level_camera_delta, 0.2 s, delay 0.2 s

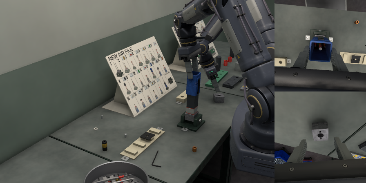R 373 643 1484, 38 93 0, 0 0 100, 61. L 219 487 1259, 17 98 -12, -55 0 -83, 45. Base. Camera 721, -1 41 91, 100 2 0

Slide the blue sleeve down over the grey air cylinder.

R500500500 L501505500500500500490 B500500500
